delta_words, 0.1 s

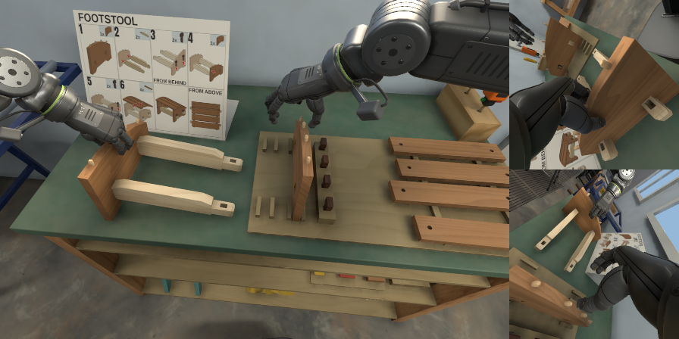R 71 303 354, 2 97 23, -97 -4 24, 55, tips 12 5 104, 20 73 105, 5 73 105, -8 34 55, -18 32 50. L -293 391 366, -11 96 27, -98 -15 12, 13, tips 12 -24 105, 19 -49 105, 5 -50 105, -9 -36 47, -18 -36 42. Base. Head -4 51. Camera 1272, 0 79 62, 100 0 0

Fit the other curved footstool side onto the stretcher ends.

R right 32 down 17 away 10 tipaway 1 ccw 8 tipright 2 close 1t500500500i500500500m500500500r500500500l500500500 L down 1 near 1 tipaway 0 close 12t503480494i499512495m500508496r500501500l500500500
